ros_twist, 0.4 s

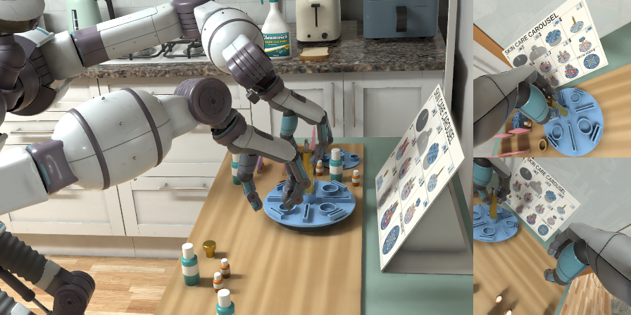R 802 -293 213, -1 0 -100, 95 30 -1, 38, tips 21 29 153, 34 87 155, 9 87 155. L 844 4 164, -1 1 -100, -99 -17 1, 14, tips 23 -40 152, 33 -74 154, 8 -76 153. Base. Camera 963 -1377 821, -18 89 -42, 98 16 -8

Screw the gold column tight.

right_twist: {linear: {x: 0.000, y: 0.000, z: 0.000}, angular: {x: 0.00, y: 0.00, z: 0.00}}
right_gripper: {position: 0.038}
right_thumb: {thumb_x: 0.000, thumb_y: 0.000, thumb_z: 0.000}
right_index: {index_x: 0.000, index_y: 0.000, index_z: 0.000}
right_middle: {middle_x: 0.000, middle_y: 0.000, middle_z: 0.000}
left_twist: {linear: {x: 0.000, y: 0.000, z: 0.002}, angular: {x: -0.01, y: -0.02, z: -1.55}}
left_gripper: {position: 0.000}
left_thumb: {thumb_x: -0.006, thumb_y: 0.016, thumb_z: 0.009}
left_index: {index_x: 0.001, index_y: -0.007, index_z: 0.005}
left_middle: {middle_x: 0.000, middle_y: -0.006, middle_z: 0.005}
cmd_vel: {linear: {x: 0.000, y: 0.000}, angular: {z: 0.000}}
